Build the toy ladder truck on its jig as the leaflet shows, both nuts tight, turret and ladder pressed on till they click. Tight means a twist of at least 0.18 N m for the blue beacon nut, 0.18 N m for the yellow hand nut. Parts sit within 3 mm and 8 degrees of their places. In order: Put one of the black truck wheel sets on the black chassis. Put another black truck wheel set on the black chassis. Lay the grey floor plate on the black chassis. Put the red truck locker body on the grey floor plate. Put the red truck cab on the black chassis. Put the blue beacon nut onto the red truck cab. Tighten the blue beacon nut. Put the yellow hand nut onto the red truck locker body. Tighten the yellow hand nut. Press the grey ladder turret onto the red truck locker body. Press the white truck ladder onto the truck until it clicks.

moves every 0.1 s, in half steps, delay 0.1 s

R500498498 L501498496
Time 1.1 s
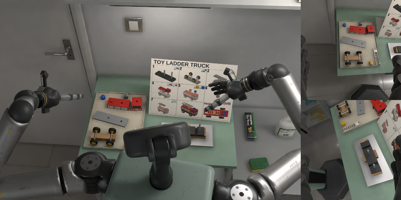C551 R556779483421561510530523593126t500425645i523574647m500574647r477574647e633754406 L407752469521567571597490479126t500576645i523426647m500426647r477426647e361745365

R500496498 L500494498
R501486496e500488502 L500486498e500486502
R501474496e500474500 L501476496e500474502
R501464496e500464500 L501464496e500464502
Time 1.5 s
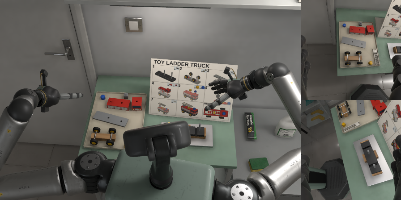C551 R556776483421561510530523593126t500425645i523574647m500574647r477574647e633751406 L407749469521568571597490480126t500576645i523426647m500426647r477426647e361742366

R501454496e498458502 L501454496e499458506
R500446498e497454504 L501446496e498452508
R500450498e497454504 L500450498e499452506
R500456498e500456502 L500454498e499454504
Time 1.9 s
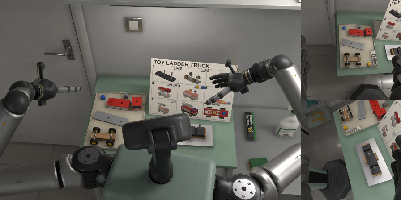C551 R556765483421561510530523593126t500425645i523574647m500574647r477574647e633741406 L407739469521568571597490480126t500576645i523426647m500426647r477426647e361732366

R500458498e500458502 L502456498e500456502
R501458496e500460502 L503460496e500460502
R501458496e500460502 L501458496e499460504
R500458498e500460502 L501458496e500460502
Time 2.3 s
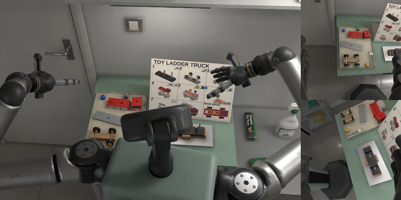C551 R556756483421561510530523593126t500425645i523574647m500574647r477574647e633732406 L407729469521567571597490480126t500576645i523426647m500426647r477426647e361723366

R500462498e500464502 L501462496e500462502
R501462496e500464502 L500462498e499462504
R501460496e500460502 L500458498e499460504
R500462498e500462502 L501460496e500460502
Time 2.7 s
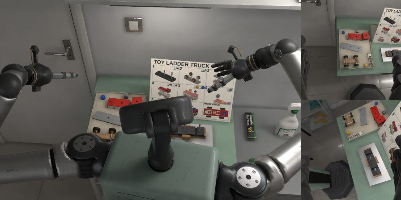C551 R556748483421561510530523593126t500425645i523574647m500574647r477574647e633724406 L407721469521568571597490480126t500576645i523426647m500426647r477426647e361714366

R500460498e500460502 L501460496e500460502
R501460496e500462502 L501462496e500462502
R501460496e500462502 L500462498e500462502
R501464496e500464502 L500462498e500462502
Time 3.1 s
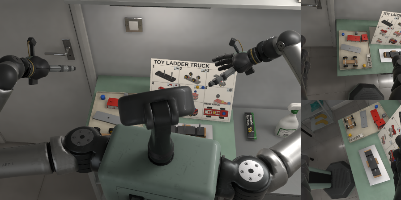C551 R556739483421561510530523593126t500425645i523574647m500574647r477574647e633715406 L407713469521567571597490479126t500576645i523426647m500426647r477426647e361706366

R502470498e500466500 L501468496e498466500
R502480498e500474500 L503480496e499474496
Le500488500
hold
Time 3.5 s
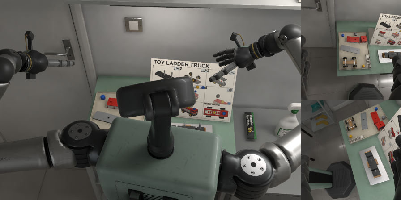C551 R556736483421561510530523593126t500425645i523574647m500574647r477574647e633710406 L407708469521568571597490479126t500576645i523426647m500426647r477426647e361701365

hold
hold
hold
B500501499
B499503492
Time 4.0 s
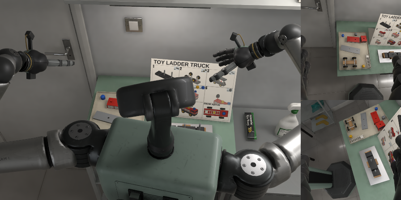C551 R556735483421561510530523593126t500425645i523574647m500574647r477574647e633710406 L407708469522568571597490479126t500576645i523426647m500426647r477426647e361701366

B498507481
R499498496 B496512470
B495517459
B494521449
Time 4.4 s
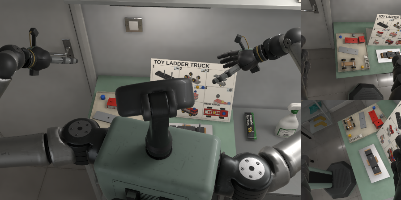C551 R561735479422561515536523590126t500425645i523574647m500574647r477574647e632710394 L411708475526568569596491473126t500576645i523426647m500426647r477426647e357701377

B493525440
B492528434
B492530428
B492530425
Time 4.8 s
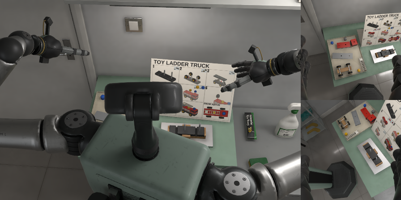C551 R571735465426561530552523582126t500425645i523574647m500574647r477574647e624710367 L423708489539568563589490455126t500576645i523426647m500426647r477426647e352701404

B492531422
B492532423
B492531426
B493529429
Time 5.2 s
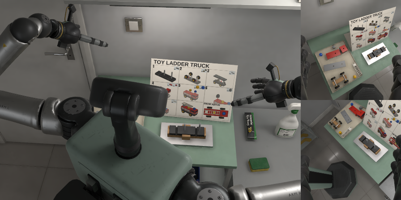C551 R580735446435561546570523568126t500425645i523574647m500574647r477574647e609710338 L442708503552568552576490436126t500576645i523426647m500426647r477426647e353701438

B493526435
B494523443
B494520452
B495516461
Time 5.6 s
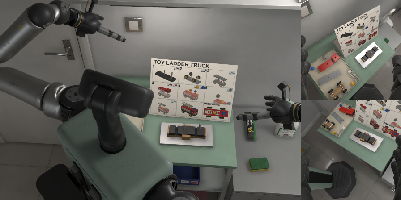C551 R583735429445561557581523553126t500425645i523574647m500574647r477574647e593710318 L459708512561568541563490423126t500576645i523426647m500426647r477426647e359701462

B497511472
B498506485
hold
hold
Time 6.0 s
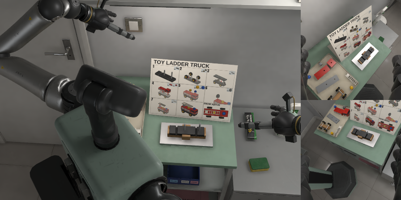C551 R584735422449561561585523547126t500425645i523574647m500574647r477574647e587710313 L466708514564568537557490418126t500576645i523426647m500426647r477426647e362701469

hold
L498498497
hold
hold
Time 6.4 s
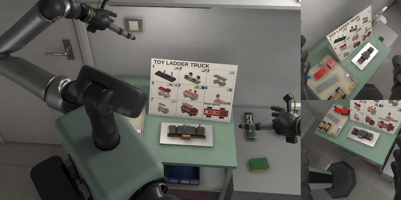C551 R584735422449561561585523547126t500425645i523574647m500574647r477574647e588710313 L466708514564568537557490419126t500576645i523426647m500426647r477426647e361701469

hold
hold
hold
L503514498496494500500e496490493
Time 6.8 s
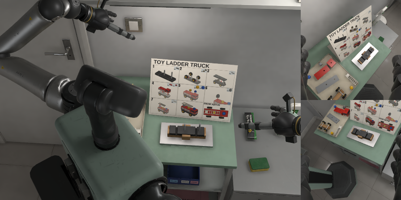C551 R584735422449561561585523547126t500425645i523574647m500574647r477574647e588710313 L466708514564568537557490419126t500576645i523426647m500426647r477426647e361701469

L504532500488488500500e496476482
L508560502477478500500e497464480
L514586503467468500500e508470502
L519608507461458501500
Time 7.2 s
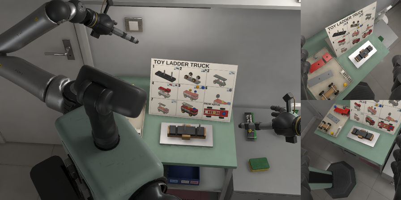C551 R584735422449561561585523547126t500425645i523574647m500574647r477574647e588710313 L468721515558574535569478431126t500576645i523426647m500426647r477426647e361695466

L519624512457450503500
L513628513458446505500
L506630510459444507500
L499630506462440507500
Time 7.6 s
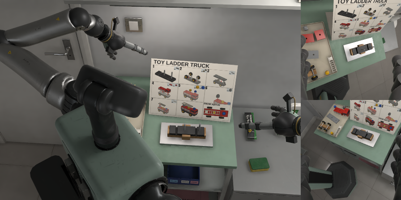C551 R584735423449561561585523547126t500425645i523574647m500574647r477574647e588710313 L471754518540587528591464481126t500576645i523426647m500426647r477426647e370694479

L491628501466438509500
L481624496470436512500
L473624491472436515500
L464624484476436518500
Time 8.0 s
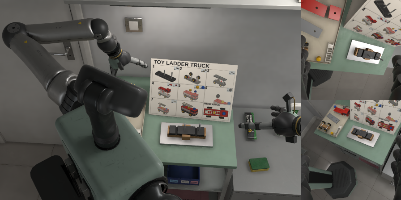C551 R584735422449561561585523547126t500425645i523574647m500574647r477574647e587710313 L467778518523595521592472527126t500576645i523426647m500426647r477426647e380698492

L456620478480436517500
L447614472486438518500
L440608464488440519500
L432602455491440520500
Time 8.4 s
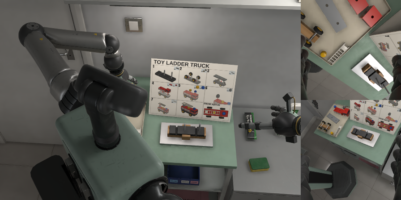C551 R584735422449561561585523547126t500425645i523574647m500574647r477574647e587710313 L456805513501599514571490569126t500576645i523426647m500426647r477426647e388706500

L425594452495442522500
L421584448499444522500
L415580442502446522500
L415572442504450521500
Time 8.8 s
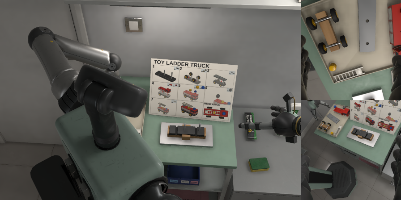C551 R584735422449561561585523547126t500425645i523574647m500574647r477574647e587710313 L438825502480598508536500593126t500576645i523426647m500426647r477426647e393714503

L421566445504458521500
L438558456503468517500
L458548470504478510500
L477534482503488505500
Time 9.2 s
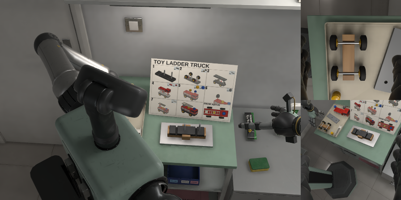C551 R584735422449561561585523547126t500425645i523574647m500574647r477574647e587710313 L424838492467594503511500599126t500576645i523426647m500426647r477426647e395722504

L492522491
L499510498
L499502498500500500500
hold
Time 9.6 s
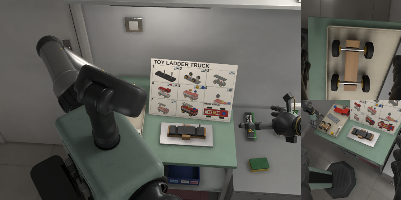C551 R584735422449561561585523547126t500425645i523574647m500574647r477574647e587710313 L423841492466594503509500600126t500576645i523426647m500426647r477426647e396724504

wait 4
L498496497
hold
hold
hold
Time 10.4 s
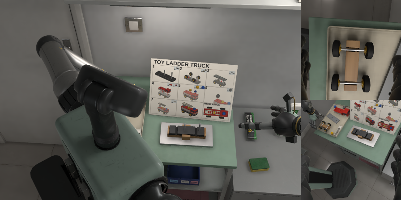C551 R584735422449561561585523547126t500425645i523574647m500574647r477574647e587710313 L423841491466594503509500600126t500576645i523426646m500426647r477426646e396724504

Li500498499r500498499
Li500491496r500491496
Li500483491r500483491
Li500481489r500481489
Li500480487r500480487
Li500486490r500486490
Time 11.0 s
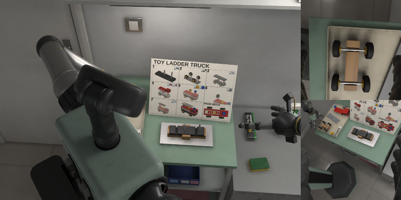C551 R584735422449561561585523547126t500425645i523574647m500574647r477574647e587710313 L423841491466594503509500600126t500576645i523406636m500426647r477406636e396724504

Li500491493r500491493
hold
hold
L499502498t500496500m500504500
L499504498t500493500m500507500
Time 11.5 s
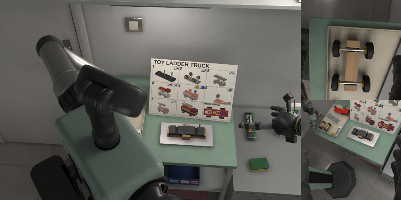C551 R584735422449561561585523547126t500425645i523574647m500574647r477574647e587710313 L423841491466594503509500600126t500575645i523399631m500427647r477399631e396724504

L499508498t500490500m500510500
L500512500t500489500m500510500
L498514501500498500500t500490500m500510500
L498516501m500504500
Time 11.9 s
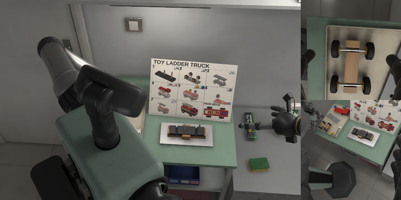C551 R584735422449561561585523547126t500425645i523574647m500574647r477574647e587710313 L423844492466594503508500600106t500563646i523399631m500439647r477399631e397726504

L500516500m500504500
L500514500t500499501i500499499m500509501r500499499
L498514501502500499500t500504499m500501500r500498498
L497516499t500501499m500500499
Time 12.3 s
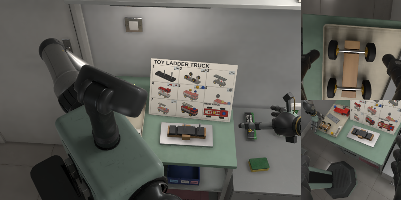C551 R584735422449561561585523547126t500425645i523574647m500574647r477574647e587710313 L423847493466594503508499600097t500561646i523399631m500446647r477399631e398728504

L499516498t500498500i500498498m500502500r500498498
L501514497t500488501i500501500m500517500r500501500
L501516497t500497500i500497497m500499500r500497497
L499516498e512508504
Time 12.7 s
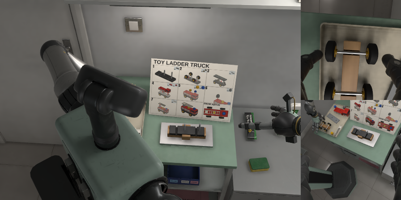C551 R584735422449561561585523547126t500425645i523574647m500574647r477574647e587710313 L423851493466594503508499600085t500556646i523402633m500453647r477402633e399731504

L499512498t500503499i500496496r500497498
L502508499i500496496r500497498
L498504497r500497497
Li500496496m500499500r500498498
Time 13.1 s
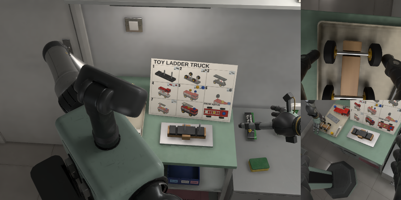C551 R584735422449561561585523547126t500425645i523574647m500574647r477574647e587710313 L423854493466594503508499600097t500558645i523401633m500444647r477399631e400731504

Lr500498498
Lr500497497
Lt500498500m500501500r500498498
Lt500495500i500496496m500504500
hold
Lm500505500
Lm500505500
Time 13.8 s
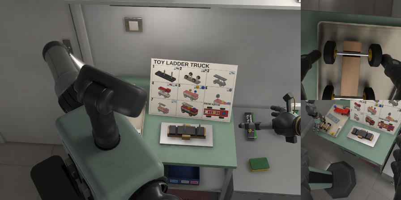C551 R584735422449561561585523547126t500425645i523574647m500574647r477574647e587710313 L423854493466594503508499600089t500554645i523402633m500447647r477400632e400731504

Lt500498500m500505500
Lt500498500m500505500
Lt500497500m500505500
Lt500496500m500501500
Li500496496m500507500
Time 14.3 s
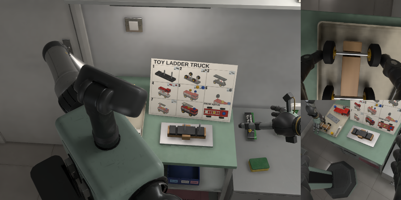C551 R584735422449561561585523547126t500425645i523574647m500574647r477574647e587710313 L422854493466594503508499600083t500553645i523402633m500451647r477400632e400731504

Lt500488500i500499499m500519499r500501500
Lt500481500i500502501m500531496r500503503
Lt500479499i500504503m500532495r500506504
L499492498t500476498i500505503m500533494r500505504
L499484498i500503502r500506504
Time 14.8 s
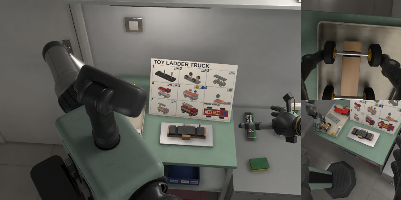C551 R584735422449561561585523547126t500425645i523574647m500574647r477574647e587710313 L422853492466594503508499600080t500552645i523408638m500454647r477406636e400731504

L501468497i500501501r500507504
L503452498502498499500i500499499r500505503
L518440498506500491500r500506503
L538436497511502484500i500499499r500507504
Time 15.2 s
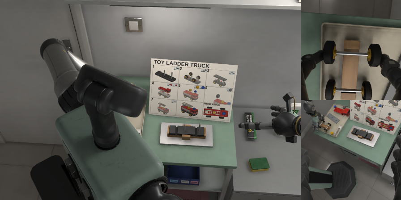C551 R584735422449561561585523547126t500425645i523574647m500574647r477574647e587710313 L424846492467594504507498600079t500551645i523413641m500454647r477412640e397725504

L564440498519504474500
L588450497525504468500r500506503
L607458497530506460500
L618468497530506458500
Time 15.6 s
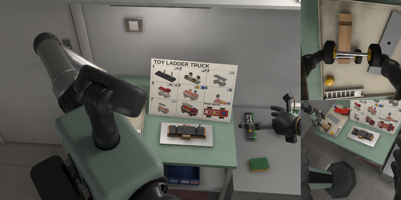C551 R584735422449561561585523547126t500425645i523574647m500574647r477574647e587710313 L444833493492597523508477597079t500551645i523416643m500454647r477420644e395720503

L620474496525506461500
L621478498518506465500
L622484499509504473500
L627490499502504477500r500501500
